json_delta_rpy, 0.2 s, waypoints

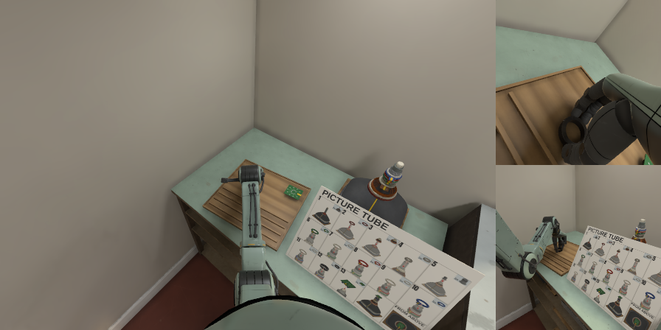R 660 291 27, 0 0 -100, 96 29 0, 45, tips 19 22 149, 31 86 150, 8 86 150, -13 48 75. Base. Camera 102 34 819, 62 30 -72, 43 -90 0

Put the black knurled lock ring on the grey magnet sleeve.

{"arm": {"position": {"x": 0.2, "y": 0.1, "z": -0.4}, "rotation": {"roll": 0.0, "pitch": -0.1, "yaw": 0.0}, "grip": 0.26, "thumb": {"thumb_x": 1.0, "thumb_y": 16.7, "thumb_z": -2.9}, "index": {"index_x": -0.7, "index_y": -9.0, "index_z": -2.0}, "middle": {"middle_x": -0.1, "middle_y": -6.4, "middle_z": -1.5}, "ring": {"ring_x": 0.0, "ring_y": 0.0, "ring_z": -2.9}}, "base": {"forward": -0.1, "left": 0.0, "turn_left": 0.0}}
